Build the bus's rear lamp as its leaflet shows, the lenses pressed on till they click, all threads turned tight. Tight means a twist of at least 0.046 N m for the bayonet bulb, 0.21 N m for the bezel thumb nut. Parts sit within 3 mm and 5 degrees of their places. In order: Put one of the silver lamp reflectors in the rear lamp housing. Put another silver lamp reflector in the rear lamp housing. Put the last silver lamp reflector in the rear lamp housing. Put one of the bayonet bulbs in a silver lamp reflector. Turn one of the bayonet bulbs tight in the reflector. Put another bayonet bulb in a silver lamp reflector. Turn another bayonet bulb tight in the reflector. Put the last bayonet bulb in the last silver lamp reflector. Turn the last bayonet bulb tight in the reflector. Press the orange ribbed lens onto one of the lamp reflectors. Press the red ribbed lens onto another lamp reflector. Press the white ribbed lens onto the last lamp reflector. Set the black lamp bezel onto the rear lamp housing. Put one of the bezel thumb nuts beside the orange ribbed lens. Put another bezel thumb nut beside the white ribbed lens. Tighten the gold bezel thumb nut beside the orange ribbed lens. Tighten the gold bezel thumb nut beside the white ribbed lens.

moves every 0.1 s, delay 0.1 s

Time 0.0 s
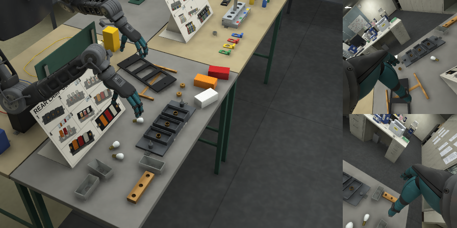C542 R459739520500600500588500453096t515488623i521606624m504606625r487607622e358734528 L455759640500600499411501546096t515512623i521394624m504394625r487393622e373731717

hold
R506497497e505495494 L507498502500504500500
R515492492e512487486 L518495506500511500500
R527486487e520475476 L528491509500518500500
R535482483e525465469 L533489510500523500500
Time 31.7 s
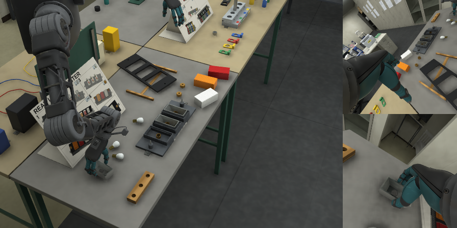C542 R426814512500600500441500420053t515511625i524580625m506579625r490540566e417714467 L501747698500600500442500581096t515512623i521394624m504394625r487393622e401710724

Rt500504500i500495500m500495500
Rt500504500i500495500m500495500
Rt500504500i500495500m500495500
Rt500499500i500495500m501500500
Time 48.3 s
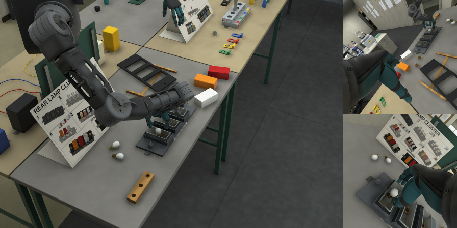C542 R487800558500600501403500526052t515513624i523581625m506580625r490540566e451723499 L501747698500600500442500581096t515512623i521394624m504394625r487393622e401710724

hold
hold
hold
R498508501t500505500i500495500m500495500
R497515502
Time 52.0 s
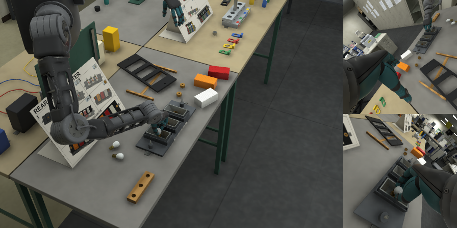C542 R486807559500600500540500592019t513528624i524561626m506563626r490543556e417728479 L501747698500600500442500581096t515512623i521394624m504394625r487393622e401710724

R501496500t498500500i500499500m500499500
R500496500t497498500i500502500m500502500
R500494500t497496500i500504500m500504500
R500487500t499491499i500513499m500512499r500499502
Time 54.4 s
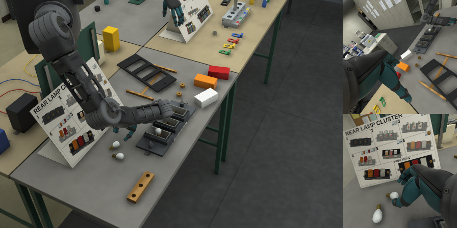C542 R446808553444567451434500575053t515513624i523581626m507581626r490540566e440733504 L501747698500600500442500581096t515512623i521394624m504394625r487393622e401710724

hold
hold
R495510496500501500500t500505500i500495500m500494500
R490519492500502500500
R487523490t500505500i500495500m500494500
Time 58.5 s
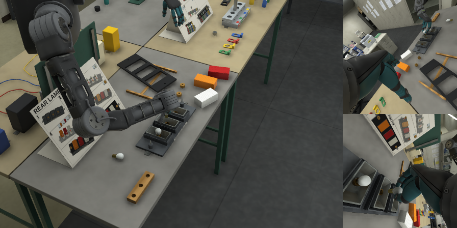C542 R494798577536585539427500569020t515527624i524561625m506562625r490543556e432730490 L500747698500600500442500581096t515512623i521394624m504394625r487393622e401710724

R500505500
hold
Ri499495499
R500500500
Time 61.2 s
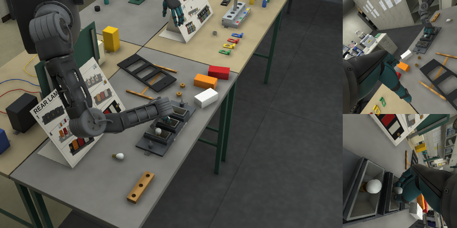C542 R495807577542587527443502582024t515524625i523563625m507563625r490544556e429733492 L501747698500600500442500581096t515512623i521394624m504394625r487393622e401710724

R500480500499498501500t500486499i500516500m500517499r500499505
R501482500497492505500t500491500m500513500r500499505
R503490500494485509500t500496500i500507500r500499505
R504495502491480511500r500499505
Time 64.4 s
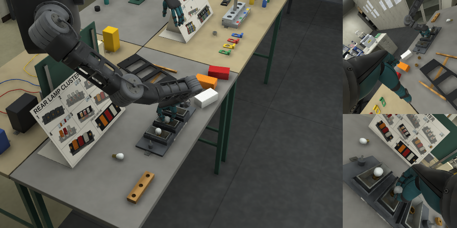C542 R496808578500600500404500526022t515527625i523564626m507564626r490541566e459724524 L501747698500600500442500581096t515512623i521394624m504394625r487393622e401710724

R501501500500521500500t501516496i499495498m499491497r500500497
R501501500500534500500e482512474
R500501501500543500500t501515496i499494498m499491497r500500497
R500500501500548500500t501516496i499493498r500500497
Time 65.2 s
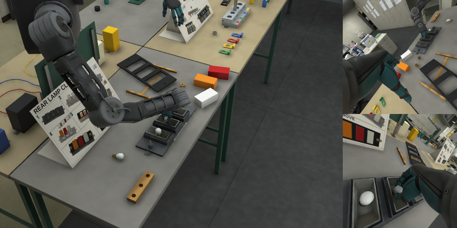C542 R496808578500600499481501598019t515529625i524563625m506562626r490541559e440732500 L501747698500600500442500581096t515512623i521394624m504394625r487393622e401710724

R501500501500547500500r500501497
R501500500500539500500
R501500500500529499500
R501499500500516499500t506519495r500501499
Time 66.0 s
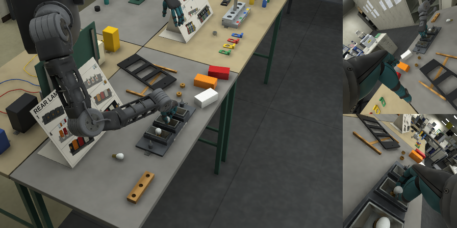C542 R496808578500600500540500592018t511529625i524563625m506562626r490543556e426736495 L500747698500600500442500581096t515512623i521394624m504394625r487393622e401710724

Rt509519494i498493497
hold
R501496501
Rt510519494
hold
Rt507514496i499494498m500494497
R500496501t502505499i500498499m500498499
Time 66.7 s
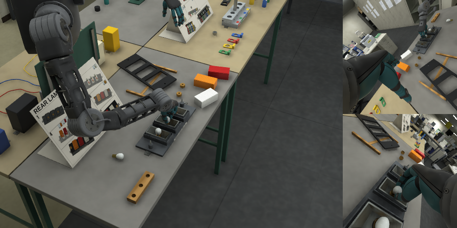C542 R496807578500600500540500592018t513529625i523564625m506561625r490543556e426736495 L501747698500600500442500581096t515512623i521394624m504394625r487393622e401710724

Rt499499500i500501500m500502500
R499496501t499497500i500503500m500504500
R499496501t499496499i500505500m500506500
R499489500t501488499i500513500m500514500r500498504
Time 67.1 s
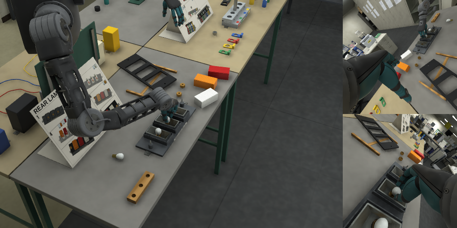C542 R496805578500600500540500591026t512525625i524566625m506565625r490543556e426735495 L501747698500600500442500581096t515512623i521394624m504394625r487393622e401710724

R499479499500499501500t502490499i500509500r500497506
R500466499500496500500t502494500r500498508
R500458499500493500500i500501500
R501453500500490500500t501501500r500500504
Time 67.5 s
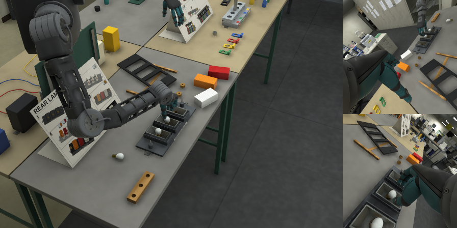C542 R496793578500600500536500593045t514516624i524575625m506576625r490540564e428733491 L501747698500600500442500581096t515512623i521394624m504394625r487393622e401710724

R500453499500489501500e517485488
R500459500500490500500
R500469500500493500500
R499483500
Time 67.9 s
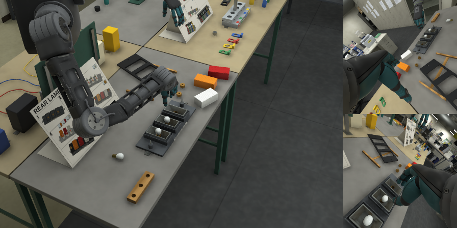C542 R496776578501600500523500597044t515517624i524575625m506577625r490540566e433728488 L501747698500600500442500581096t515512623i521394624m504394625r487393622e401710724

R500494500500499501500
hold
hold
B501500499
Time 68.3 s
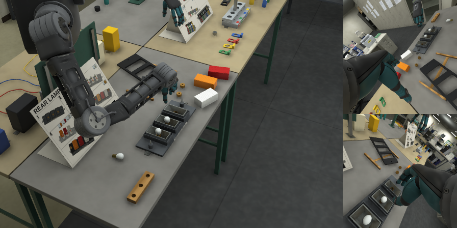C542 R496775578500600500522500597044t515517624i524575625m506577625r490540566e434728487 L501747698500600500442500581096t515512623i521394624m504394625r487393622e401710724

B507496491
B520489476
B535481459
B546475447
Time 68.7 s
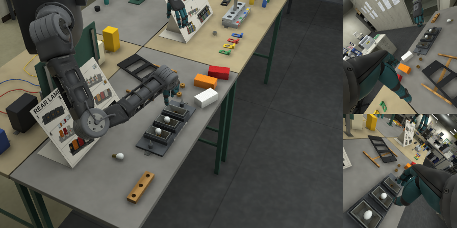C542 R502775569500600500528500596044t515517624i524575625m506577625r490540566e435728482 L513747688500600500447500585096t515512623i521394624m504394625r487393622e416710719

B552474441
B552477442
B546482449
B534487462
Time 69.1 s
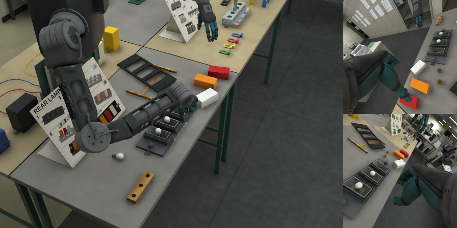C542 R518775541500600500543500590044t515517624i524575625m506577625r490540566e437728466 L549746657500600500461500592096t515512623i521394624m504394625r487393622e457710704

B519494479
hold
hold
hold
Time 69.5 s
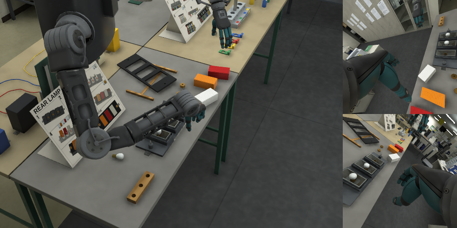C542 R521775535500600500546500589044t515517624i524575625m506577625r490540566e437728463 L556746650500600500465500594096t515512623i521394624m504394625r487393622e466710700

hold
hold
hold
hold
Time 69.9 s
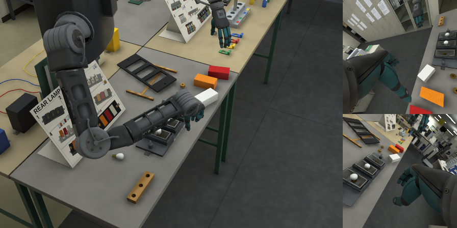C542 R521775535500600500546500589044t515517624i524575625m506577625r490540566e437728463 L555747650500600500465500594096t515512623i521394624m504394625r487393622e466710700

hold
hold
Li501500500r500511501
Li502500500m501500500r500542494
Li502500500m502500500r502564467
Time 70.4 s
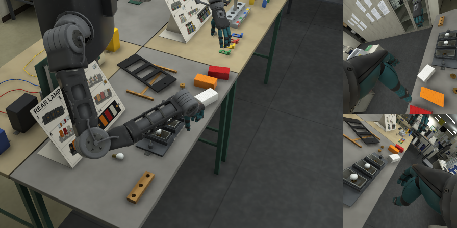C542 R521775535500600500546500589044t515517624i524575625m506577625r490540566e437728463 L555747650500600500465500594096t515512623i522395624m504394625r487409622e466710700

Lr503552448
Lr503524455
Lr501503475
Lr500500492
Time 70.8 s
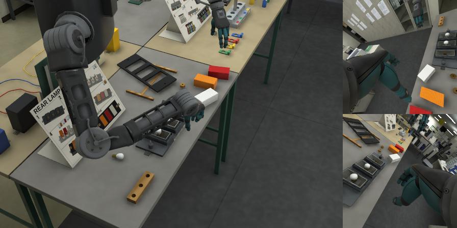C542 R521775535500600500546500589044t515517624i524575625m506577625r490540566e437728463 L555747650500600500465500594096t515512623i523394624m506394625r490460570e466710700

Lt500499500i501501500m500501500r500500496
R502500493 L495503494500501501500t500488501i501515501m500512500
R505500483 L487508485499501502500
R509500470 L478513474499502503500t500486501i500513500m500512500
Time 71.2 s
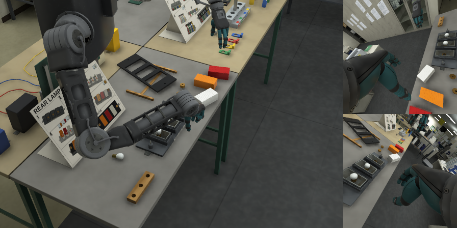C542 R522775532500600500546500589044t515517624i524575625m506577625r490540566e437727462 L553748647499600499465500594083t515503624i524407625m506403625r490460566e465711700

R512500461 L472516466498503504500t500488500i500512500m500512500
R514500456 L469518462498505505500t500487500i500505500m500512500
R515500454 L468520461498505507500t500494500i500505500m500510500
R514500455 L468520461498505507500t500495500i500503500
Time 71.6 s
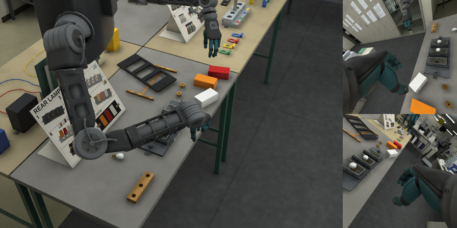C542 R527775515500600500546500589044t515517624i524575625m506577625r490540566e437723458 L541755633491600497471500596058t515489624i524416625m506417625r490460566e462715698

R513500457 L467519461498505507500t500497500m500501500
R511500463 L467519460498506507500t501488499i499507500m500504499r500499498
R509500471 L468519460498506508500t500497500i500502500m500503500r500499500
R506501482 L468519461498506509500t500502500i500499500m501500500r500500501
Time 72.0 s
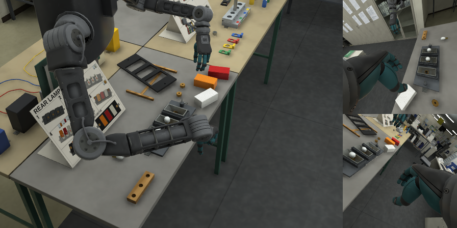C542 R532775500500600500546500589044t515517624i524575625m506577625r490540566e437720455 L527764616481598496478500598045t516482624i523422625m506421625r490459565e461721693

R502500491 L468519461498506509500
R500500498 L468520461498506509500
L468520461498506509500
L468519460498507509500
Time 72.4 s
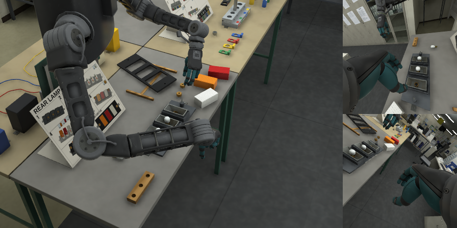C542 R532775498500600500546500589044t515517624i524575625m506577625r490540566e438719455 L514772600468595496487500599053t515487624i524419625m507419625r490460566e462728685

L468519460499507509500
L468520460499507509500
L467520460500506509500
L467520460500506509500e499518467
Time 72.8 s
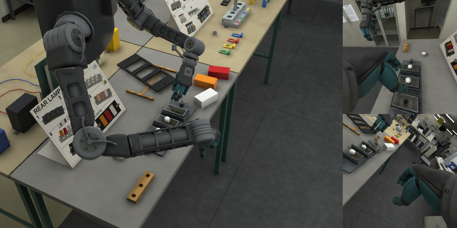C542 R533775498500600500546500589044t515517624i524575625m506577625r490540566e438719455 L500780584456590498496500600053t515487624i524419625m507419625r490460566e463735674

L468519460500506509500e498517466
R500500500 L468519460499507509500
L468520460500507508500
L468520460501506508500
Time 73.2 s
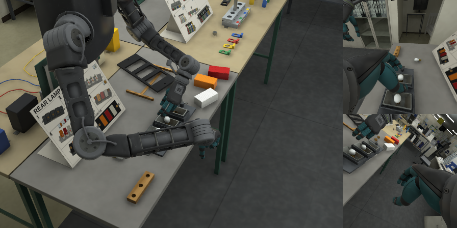C542 R533775498500600500546500589044t515517624i524575625m506577625r490540566e438719455 L487788568444583503506500600053t515487624i524419625m507419625r490460566e463742660

L467520460501506508500
L468520460500505508500
L467520461500505508500
L467519460501505507500
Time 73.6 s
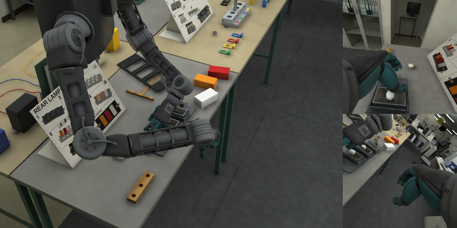C542 R533775498500600500546500589044t515517624i524575625m506577625r490540566e438719455 L473796552435576509514500599053t515487624i524419625m507419625r490460566e463745644

L467519460501505506500
L468519460501505506500
L468519462501504505500
L473516467501503504500
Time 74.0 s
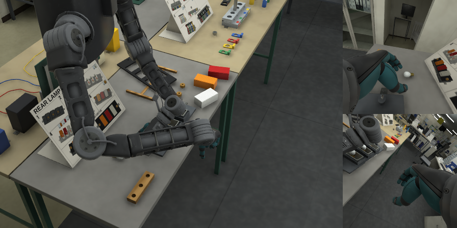C542 R533775498500600500546500589044t515517624i524575625m506577625r490540566e438719455 L460804535429569515521500598053t515487624i524419625m507419625r490460566e462746626

L478513475501502503500e503495473
L486509485e507495484
L495504493500500500500e508497494
L498501497e504499499
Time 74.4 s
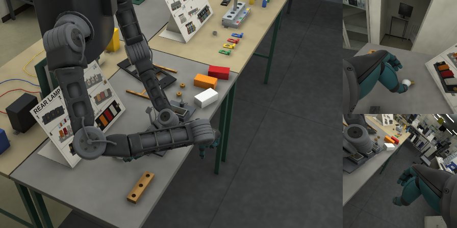C542 R533775498500600500546500589044t515517624i524575625m506577625r490540566e438719455 L454808528428567517523500597053t515487624i524419625m507419625r490460566e464744618

hold
hold
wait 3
R500500499
hold
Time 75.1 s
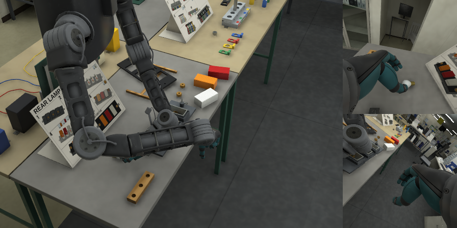C542 R533775498500600500546500589044t515517624i524575625m506577625r490540566e438719455 L454808528428567517522500597053t515487624i524419625m507419625r490460566e464744618

hold
hold
L494509505t500495500i500505500m500505500e502501504
L488518510e503501506
L485523511t500495500i500505500m500505500e503501505
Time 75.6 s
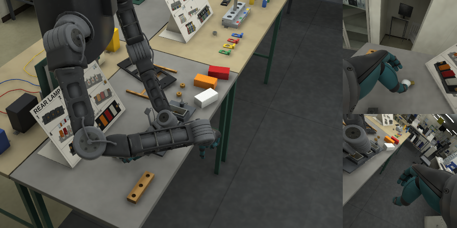C542 R533775497500600500547500589044t515517624i524575625m506577625r490540566e438719455 L451811530428567517523500597046t515484624i524422625m507423625r490460566e465744620

L486521507t500496500i500505500m500505500e502500501
L491513503t500496500i500505500m500505500e501500499
Lt500496500i500505500m500505500e501500499
Lt500496500i500505500m500505500
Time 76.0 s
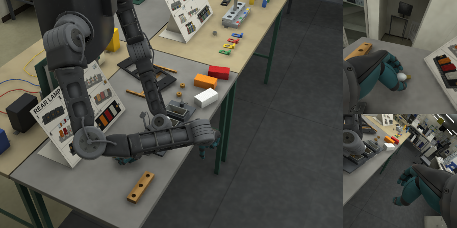C542 R533775497500600500546500589044t515517624i524575625m506577625r490540566e438719455 L447817531428567517522500597036t515479624i524428625m507429625r490460566e465744620

Lt500496500i500505500m500505500
Lt500496500i500505500m500505500
Lt500496500i500505500m500505500
Lt500496500i500505500m500505500
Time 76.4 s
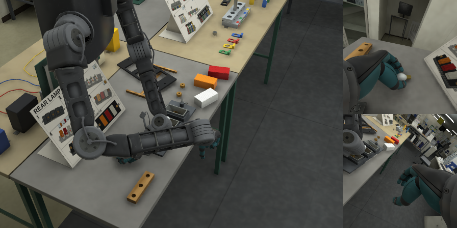C542 R533775498500600500546500589044t515517624i524575625m506577625r490540566e438719455 L448817532428567517522500597025t515475624i524434625m507435625r490460566e465744620

Lt500496500i500505500m500505500
Lt499500500i500505500m499500500
Li500506500e504499500
Li500506500
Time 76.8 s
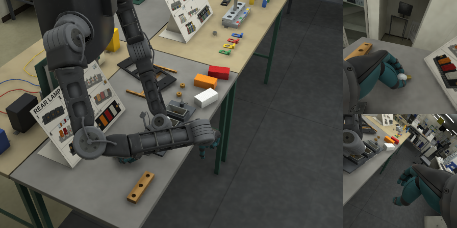C542 R532775497500600500546500589044t515517624i524575625m506577625r490540566e438719455 L448817531428567517522500597022t515475625i524440626m506436626r490460566e466744620

Lt500497500i500501500m500501500
Lt501492499i499502499m500503499r500500499
L500499500t501489497i499503498m500505498r500500497e505500502
L500488500e507500508
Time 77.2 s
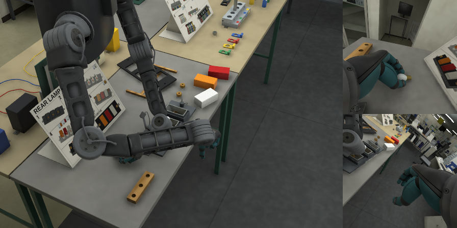C542 R532775498500600500546500589044t515517624i524575625m506577625r490540566e438719455 L448817532428567517522500597019t515473625i524441626m506436625r490460565e467743620

L500475500499501500500t501489497i499505498m500505498r500500497e508500515
L500463501498503496500r500500497
L501457503498506491500t501488497i499506498m500506498r500500497
L508456511496508486500t501487497i499507498r500500497
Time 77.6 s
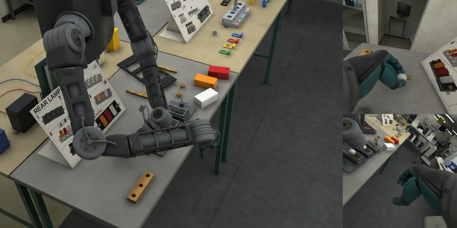C542 R533775498500600500546500589044t515517624i524575625m506577625r490540566e438719455 L448804532433572518526500596019t515473624i524441625m506437625r490460561e471743628

L517461521494510483500t501485496m500507497r500500497
L526474532493511482500e518492534
L531485537492512481500r500499497e515491536
L533492540491513481500
